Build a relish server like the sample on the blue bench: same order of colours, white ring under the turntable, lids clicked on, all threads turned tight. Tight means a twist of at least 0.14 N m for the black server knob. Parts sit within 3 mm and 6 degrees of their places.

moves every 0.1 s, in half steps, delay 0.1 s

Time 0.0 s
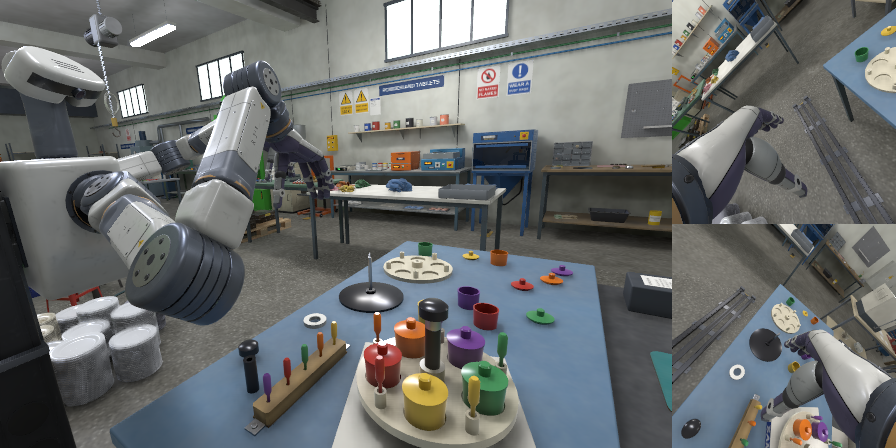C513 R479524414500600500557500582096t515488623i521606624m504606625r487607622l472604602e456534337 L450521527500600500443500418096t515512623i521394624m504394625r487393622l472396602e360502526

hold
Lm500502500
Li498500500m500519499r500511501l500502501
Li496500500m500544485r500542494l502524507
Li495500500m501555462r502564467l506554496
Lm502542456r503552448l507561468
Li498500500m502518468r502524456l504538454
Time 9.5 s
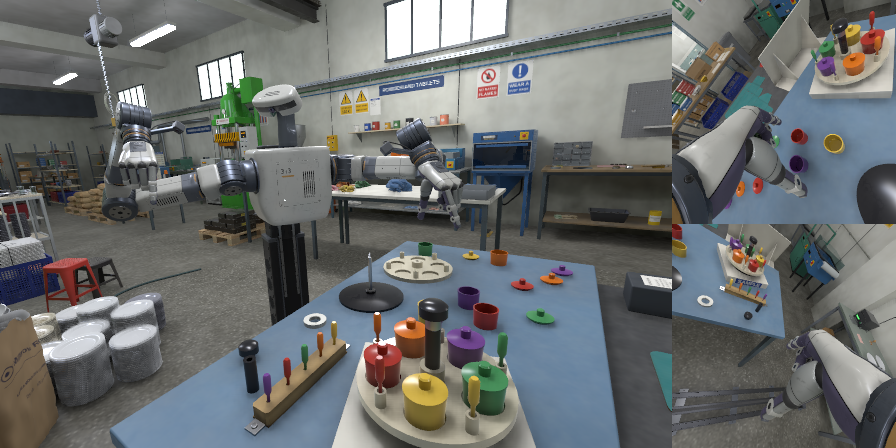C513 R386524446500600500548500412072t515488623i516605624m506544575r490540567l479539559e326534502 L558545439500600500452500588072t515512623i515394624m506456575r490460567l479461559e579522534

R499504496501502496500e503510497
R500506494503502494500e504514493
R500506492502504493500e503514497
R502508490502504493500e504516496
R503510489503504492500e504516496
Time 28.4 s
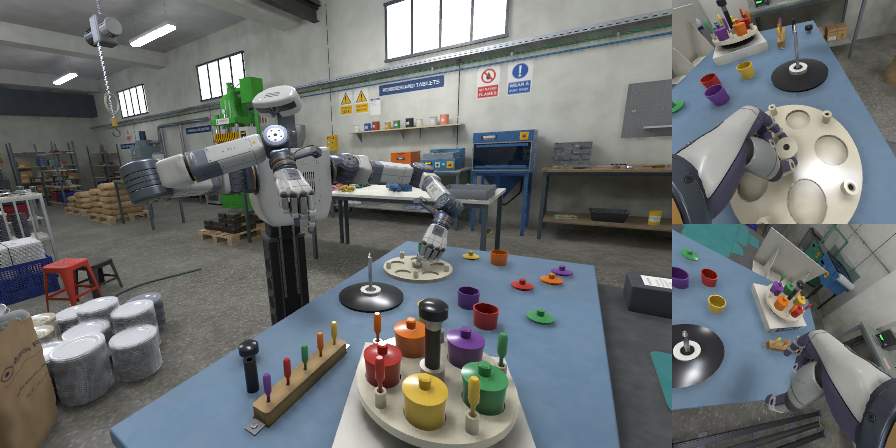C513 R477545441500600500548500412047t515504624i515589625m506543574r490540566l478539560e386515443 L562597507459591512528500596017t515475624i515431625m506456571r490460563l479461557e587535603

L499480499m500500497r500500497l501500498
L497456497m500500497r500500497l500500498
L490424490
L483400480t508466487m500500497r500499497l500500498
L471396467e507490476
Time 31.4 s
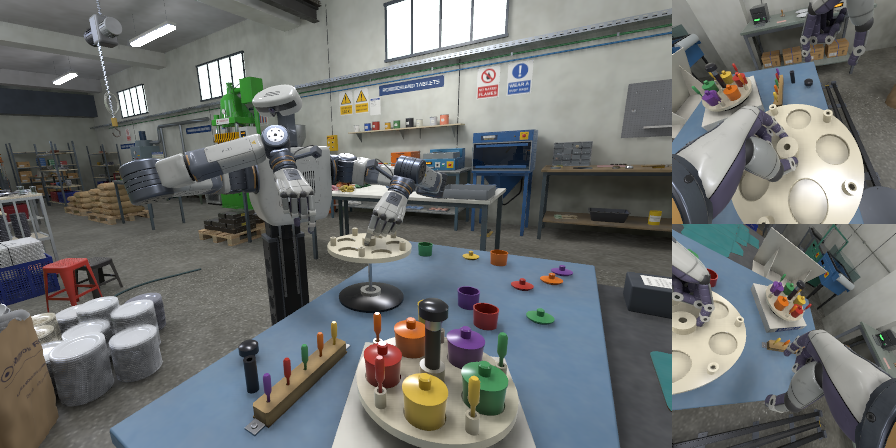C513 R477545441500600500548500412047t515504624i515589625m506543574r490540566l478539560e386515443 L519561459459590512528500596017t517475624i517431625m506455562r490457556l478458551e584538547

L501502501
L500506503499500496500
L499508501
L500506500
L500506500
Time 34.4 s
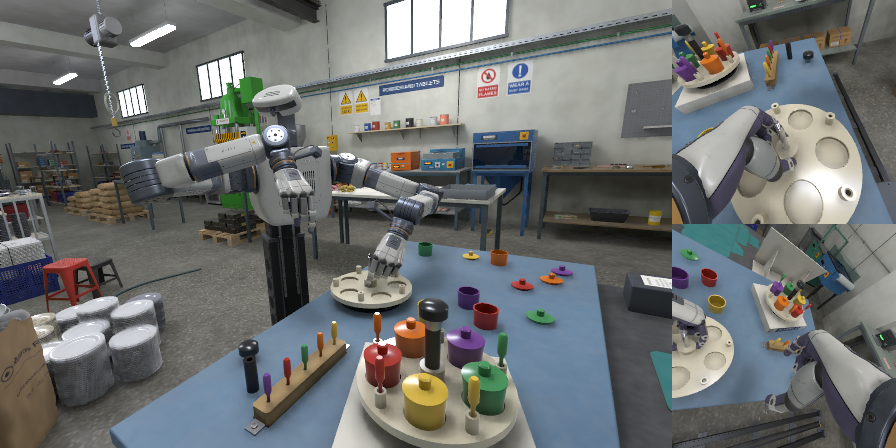C513 R477545441500600500548500412047t515504624i515589625m506543574r490540566l478539560e386515443 L519590459461591512528499596017t514475624i517431625m506455562r490457556l478458551e581551551

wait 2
R490498496500492500500 L500500500t502482495i501518495
R479498490500484500500 Lt499500500i500501500
R468500484500476500500 Lt500502500i500498500
R462500478500470500500 Lt500504500i501496500
R459500478500466500500 Lt501511500i500491500m500501503r500501502l500501501
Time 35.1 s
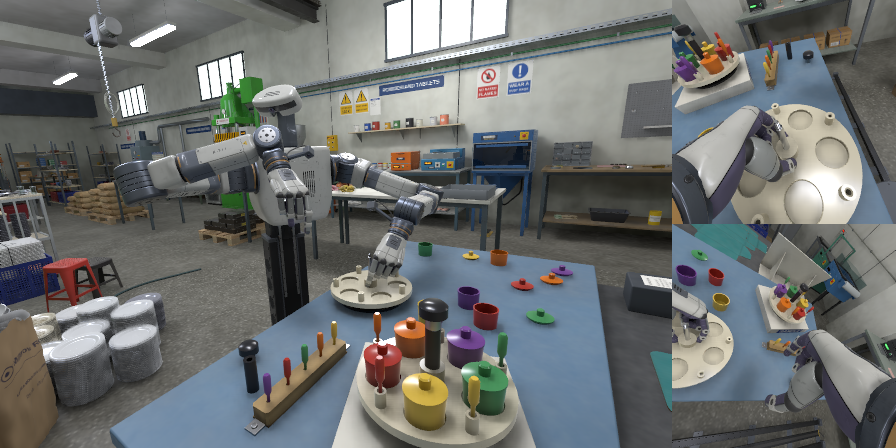C513 R473545439500600500556500417047t515504624i515589625m506543574r490540566l478539560e379516445 L519590459461591512528499596020t513477624i517429626m506455562r490457556l478458551e581551551

R459500478499466499500 L500496500t501511500i499490500m500501506r500503503l501502505
R462498478499470499500 L500472503499500499500t501506500i498496500r500502506l500501504
R465500481500474500500 L506450503t501500500m500500506r500501504l501502504
R471500484500482500500 L530448502499496496500m500500506l501501504
R479500490500490500500 L558464502499490493500r500500502l501501504
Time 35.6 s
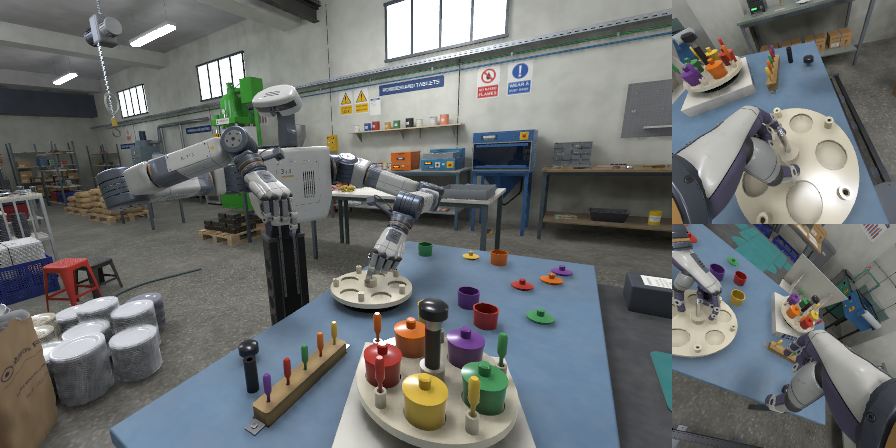C513 R463545433500600500577500437047t515504624i515589625m506543574r490540566l478539560e364519452 L519585460462592511528500596033t515486624i516421626m506456569r490460561l478460555e582549551

R487500493 L586480506499486490500m500500503r500500502
R493500496 L605496507497486489500r500500502
R497500497 L613502505497486489500r500500502l500500501e518480544
R499500499 L612506506499484487500r500500502e515478538
L612506506499484487500r500500502
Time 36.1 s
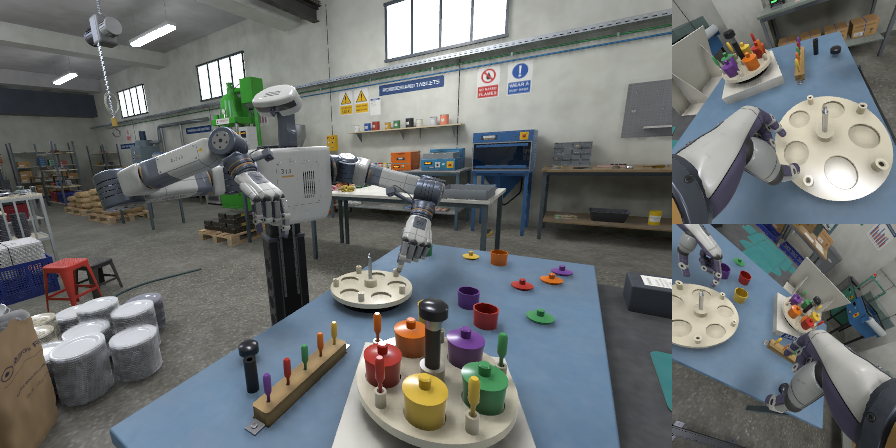C513 R460545431500600500580500440047t515504624i515589625m506543574r490540566l478539560e361520454 L542580461469595506517500599031t515485625i515421626m506456574r490459564l479461559e586543560

L612506506497484486500
L613504505499484487500
L614504506499484487500
L612506506499486487500
L610506505500486486500
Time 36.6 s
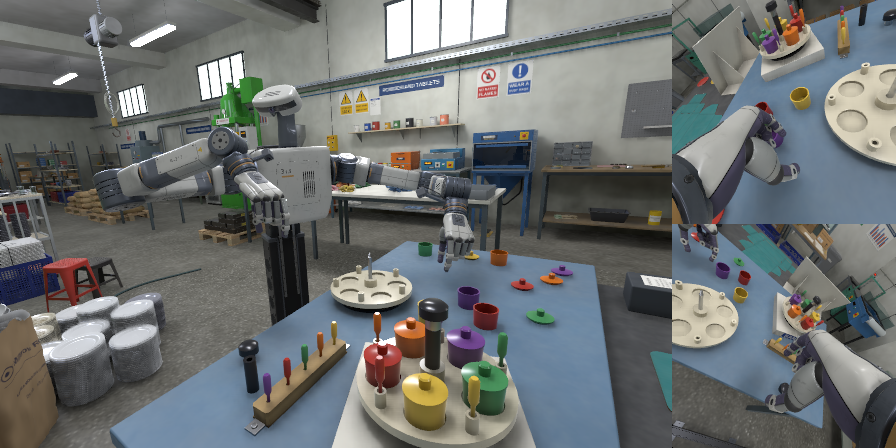C513 R460545431500600500580500440047t515504624i515589625m506543574r490540566l478539560e360520454 L572582462479598501503500600031t515485625i515421626m506456574r490460566l478461559e589540568

L610504505500484486500
L613504505500484486500e503486500
L612506506502484487500
L610506505502484487500
L607510504502484487500
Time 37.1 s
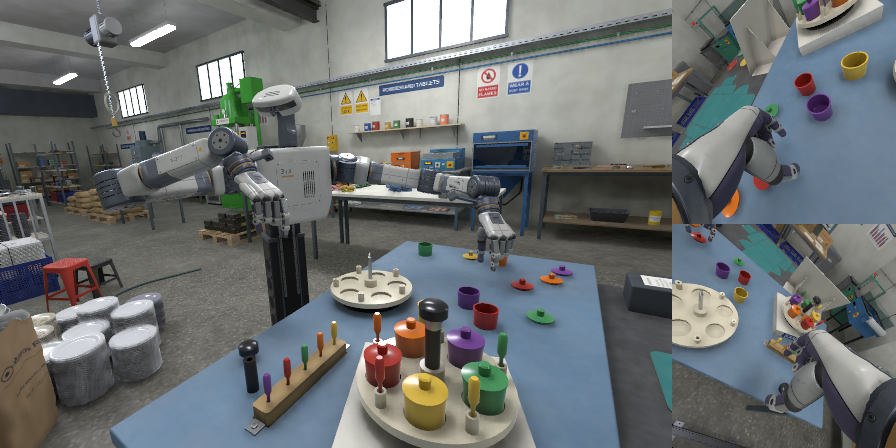C513 R460545431500600499580500440047t515504624i515589625m506543574r490540566l478539560e360520454 L605583463492600499487500599031t515485625i515421626m506456574r490460566l478461559e589538567

L603514503502486487500
L578522503500488489500
L545526501500492492500
L521524502
L507514499
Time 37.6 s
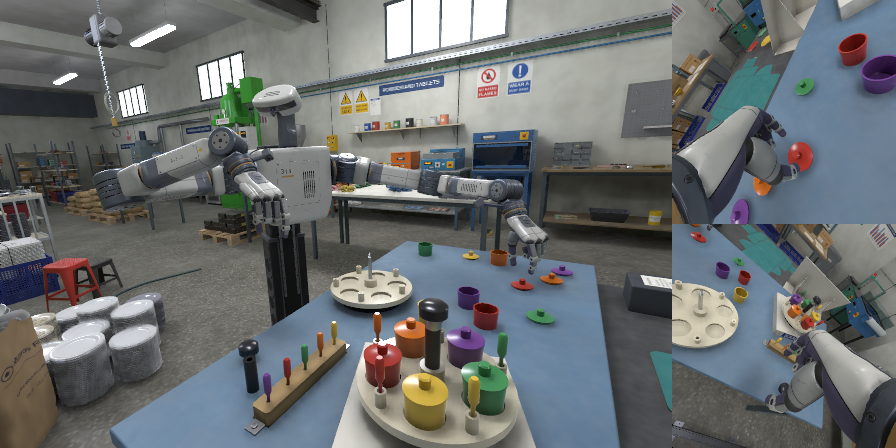C513 R460545431500600499580500440047t515504624i515589625m506543574r490540566l478539560e361520454 L626588464500600500477500597031t515485625i515421626m506456574r490460566l478461559e588539562

L501508499
hold
hold
hold
L499514501t500495500i500505500
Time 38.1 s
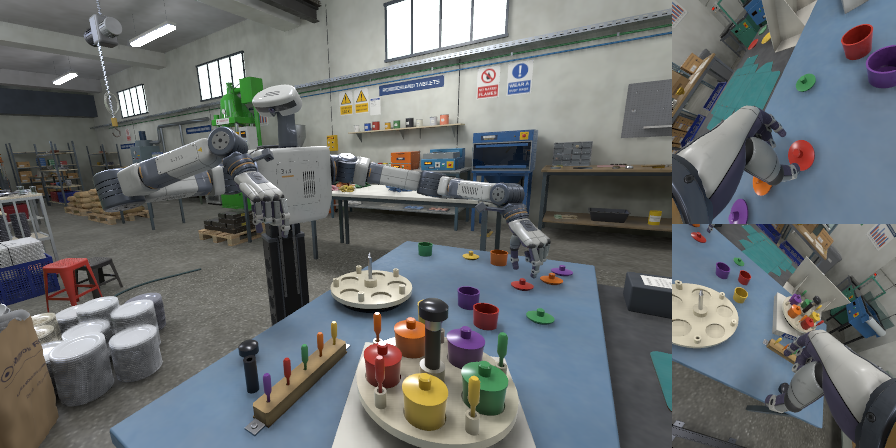C513 R460545431500600500580500440047t515504624i515589625m506543574r490540566l478539560e361520454 L626590464501600500477501597031t515485625i515421626m506456574r490460566l478461559e588540562

L497526503501500501500
L497532503t500495500i500505500
L499528501t500496500i500506500
L500524500t500496500i500506500
L500514500t500496500i500506500
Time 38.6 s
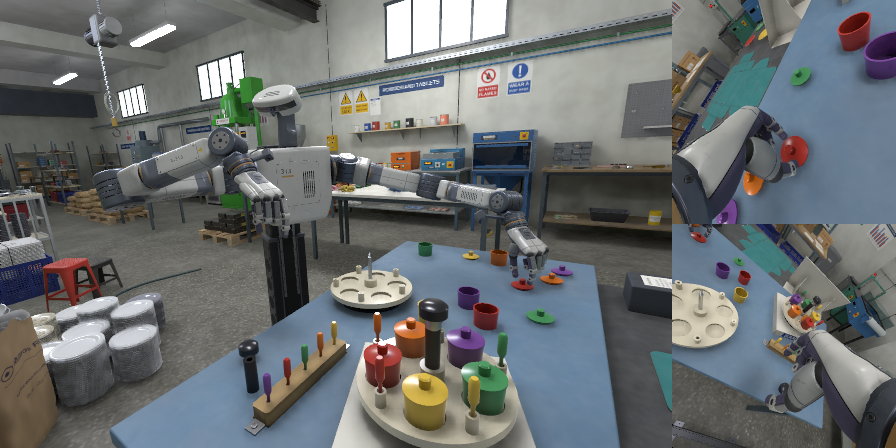C513 R460545431500600500580500440047t515504624i515589625m506543574r490540566l478539560e361520454 L626597465500600500477500597020t515479625i516430626m506456574r490460566l478461559e587543562

Lt500495500i500506500
Lt500495500i500506500
Lt500495500i500506500
Lt500495500i500507500
Lt499495500i500507500
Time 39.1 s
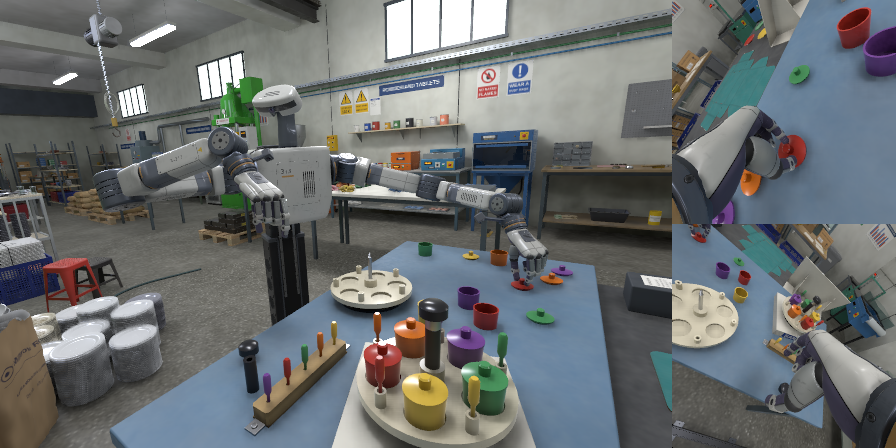C513 R459545431500600500580500440047t515504624i515589625m506543574r490540566l478539560e360520454 L626598465500600500477500597010t515472625i516438626m506456574r490460566l478461559e587543562

Lt500495500i501507500
Lt500495500i501506500
Lt500495499i501506498
Lt501490497i502511496m500500498r500500498l501499498
L500502500t501486495i502514494m500500497r500500497
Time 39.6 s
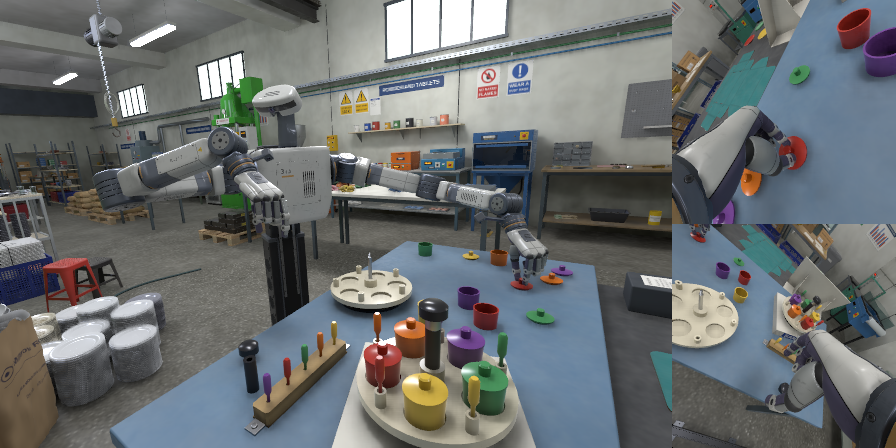C513 R459545431500600500580500440047t515504624i515589625m506543574r490540566l478539560e360520454 L626597465500600500477500597005t515469625i516443627m506456574r490460566l478461559e587543562

Lm500500497l501499497
L500498500t501484495i502515494m500500497r500500497
L497482497t502484496i503515495m500500497r500500497l500500498
L493464493t502485496m500500497l500500498
L473456476m500500497r500500497l500500498e503478492
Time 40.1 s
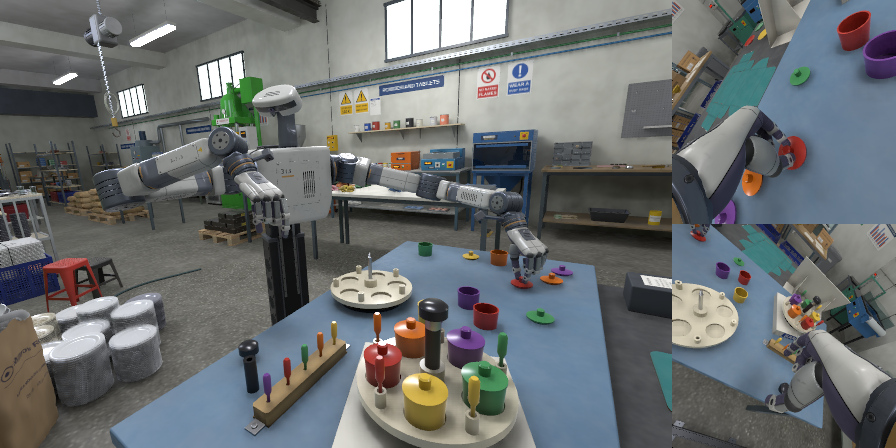C513 R460545431500600500580500440047t515504624i515589625m506543574r490540566l478539560e361520454 L625595464500600500477500597003t515468625i517443626m506456569r490459561l479460556e587543562

L454458455e499478479
L437466438i501516494m500500497r500499497l500499498
L432476432
L428480428t503485496m500500497r500499498l500499498
L429480427
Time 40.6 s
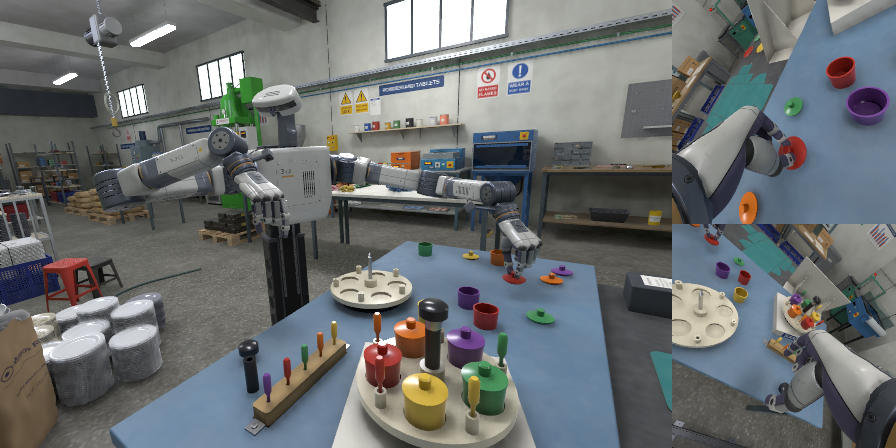C513 R459545431500600500580500440047t515504624i515589625m506543574r490540566l478539560e361520454 L612586451500600500477500597003t515468625i516443626m506456565r490459558l478459553e586539555

L426480427
L426480427m500499499r500499499l500499499
L428480428499500499500e473486437
L429482430e468486439
L430484431e463488436
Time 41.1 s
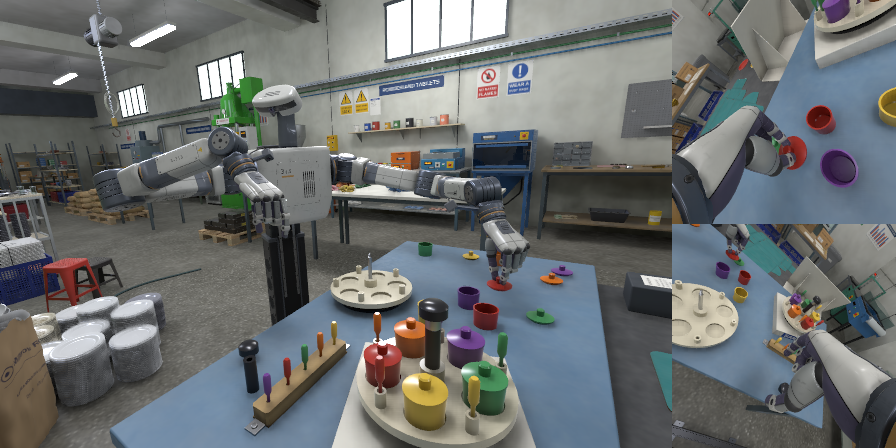C513 R460545431500600500580500440047t515504624i515589625m506543574r490540566l478539560e361520454 L591581430500600500477500597004t516468625i516444626m506455563r490458556l478458551e578536535

L436494437e460492439
L455508454
R500500500 L474518473
L490518490
L496512499
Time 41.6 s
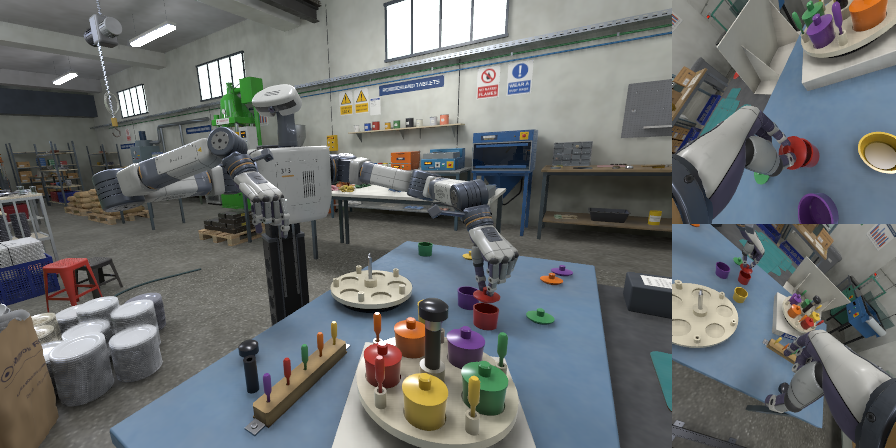C513 R459545431500600500580500440047t515504624i515589625m506543574r490540566l478539560e360520454 L580582419500600500477500597004t516468625i516444626m506455563r490458556l478458551e571536526

L501506501
hold
hold
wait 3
L499504499
L497510494
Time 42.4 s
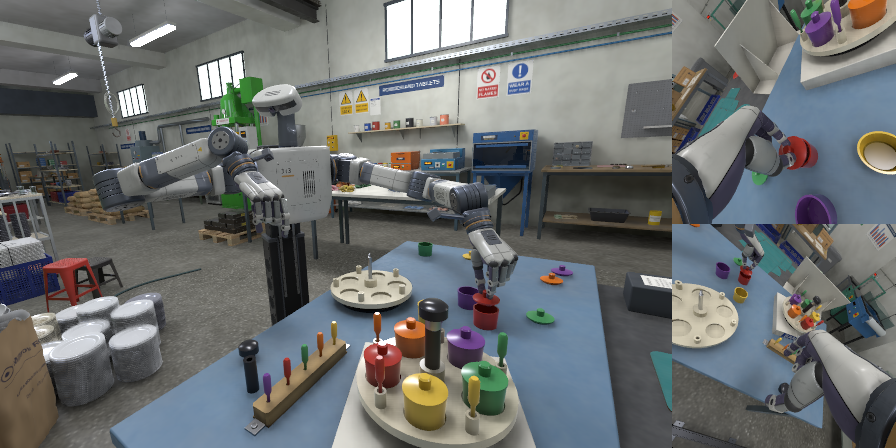C513 R460545431500600500580500440047t515504624i515589625m506543574r490540566l478539560e360520454 L580583419500600500477500597004t516468625i516444626m506455563r490458556l478458551e571537525

L497518494
L499522496
L499522499
L500520500
L500518500
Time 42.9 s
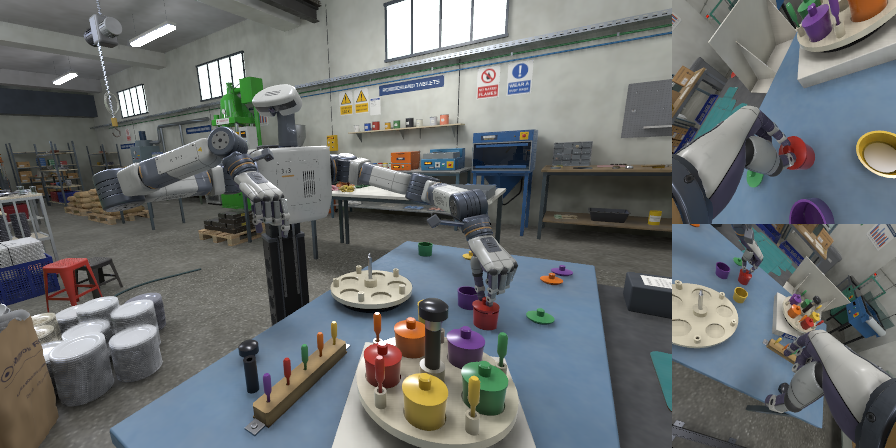C513 R459545431500600500580500440047t515504624i515589625m506543574r490540566l478539560e360520454 L580588418500600500477500597004t516468625i516444626m506455563r490458556l478458551e569539524

L500520500
L500522500
L501524501
L500524500501500501500
hold
